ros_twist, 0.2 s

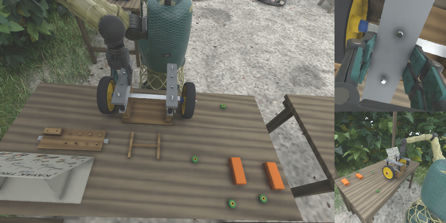R 586 -249 242, 0 0 -100, 11 99 0, 49. Base. Camera 1142 -130 768, -57 11 -82, 9 99 8

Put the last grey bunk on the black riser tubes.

twist: {linear: {x: 0.000, y: 0.000, z: 0.000}, angular: {x: 0.00, y: 0.00, z: 0.00}}
gripper: {position: 0.064}
cmd_vel: {linear: {x: 0.000, y: 0.000}, angular: {z: 0.00}}
